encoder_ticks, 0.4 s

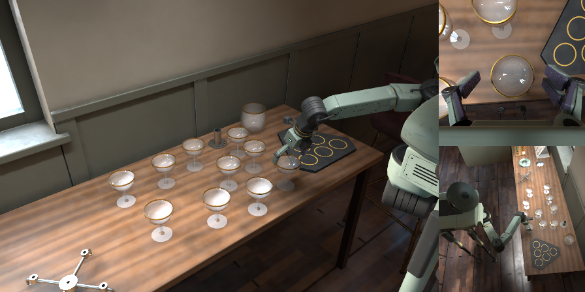R joints 72 108 -84 132 -94 74 68, 670 -31 134, 39 -3 -92, -7 -100 0, 114. Torso joints 604. Base. Camera -70 813 900, 68 -49 -55, -60 -80 -1
2870,3272,1094,3547,978,2885,2820,114,604,0,0,2048

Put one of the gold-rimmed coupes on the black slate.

2863,3249,1038,3559,918,2863,2841,104,604,0,0,2048
